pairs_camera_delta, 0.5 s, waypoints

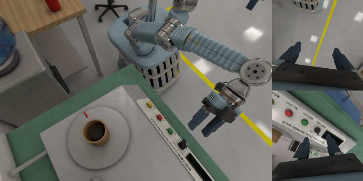R 202 121 533, -52 75 40, 85 44 29, 49. L 551 -408 764, 0 45 89, 75 -59 30, 94. Camera 1390, 0 -45 -89

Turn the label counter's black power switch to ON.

R: position x=-8 y=+14 z=+8 rotation rx=+0.9 ry=-0.9 rz=+2.1 grip=-10 | L: position x=-1 y=+0 z=+0 rotation rx=+0.0 ry=-0.1 rz=+0.0
